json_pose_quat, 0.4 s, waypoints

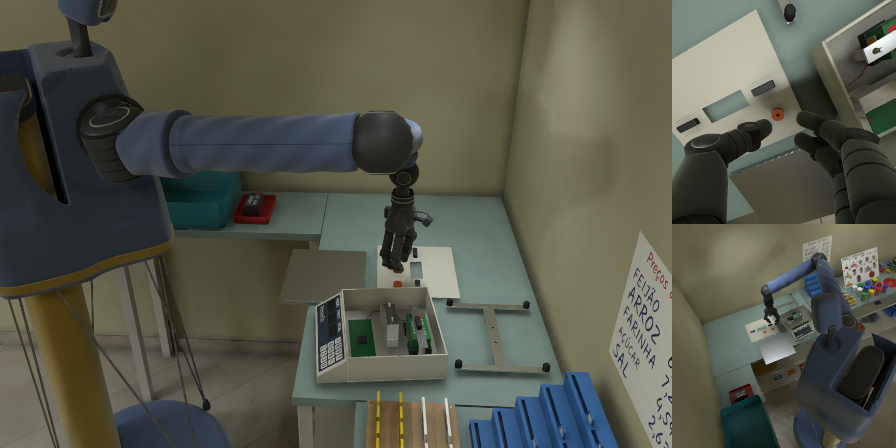R 731 -323 108, 0 0 -100, -86 -51 0, 29, tips 0 -27 176, 15 25 178, -15 25 178. Base. Camera -78 -1553 1048, 39 78 -49, 89 -45 -1
{"arm": {"position": [0.731, -0.323, 0.108], "rotation": [0.001, 0.868, -0.496, 0.000], "gripper": 0.029, "thumb": [0.000, -0.027, 0.176], "index": [0.015, 0.025, 0.178], "middle": [-0.015, 0.025, 0.178]}, "base": [0.000, 0.000, 0.000]}

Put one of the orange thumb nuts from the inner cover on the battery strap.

{"arm": {"position": [0.737, -0.308, 0.067], "rotation": [-0.001, 0.889, -0.458, 0.005], "thumb": [0.000, -0.026, 0.176], "index": [0.015, 0.024, 0.178], "middle": [-0.015, 0.024, 0.178]}}
